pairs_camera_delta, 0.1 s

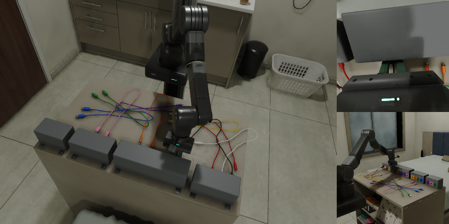R 28 190 977, -12 77 63, -95 -27 15, 19. Base. Camera 1739, 7 -67 -74

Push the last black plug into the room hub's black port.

position x=-3 y=+8 z=-8 rotation rx=-0.9 ry=-0.2 rz=+0.0 grip=-18 | base forward=+0 left=+0 turn_left=+0.0
